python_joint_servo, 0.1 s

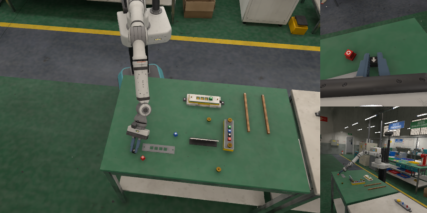R joints 6 74 60 -105 18 -61, 901 -163 25, 70 -38 -60, -48 -88 0, 15. Torso joints 541. Base. Camera 1420 -135 1206, -54 12 -83, 20 98 0
arm.servo_j([0.113, 1.286, 1.047, -1.824, 0.316, -1.062])
arm.gripper.move(0.015)
torso.move(0.541)
base.move(0.000, 0.000, 0.000)

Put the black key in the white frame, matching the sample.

arm.servo_j([0.112, 1.255, 1.072, -1.807, 0.316, -1.079])
arm.gripper.move(0.012)
